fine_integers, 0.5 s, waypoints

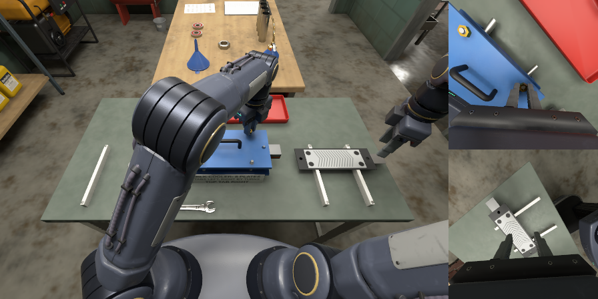R 361 -430 1015, -1 0 -100, -87 50 0, 45. L 478 -85 946, 0 0 -100, 65 -76 0, 16. Base. Head 0 55. Camera 44 -2 1453, 57 0 -82, 0 -100 0
36107,-42986,101525,15738,-27127,-12,4489,47759,-8519,94598,-29422,-10970,-85,1580,0,0,0,13,9615

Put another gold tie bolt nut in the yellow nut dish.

36123,-42971,101526,15736,-27126,-11,4489,48037,-8116,96018,-29440,-10843,-4,0,-18,20,0,16,9610
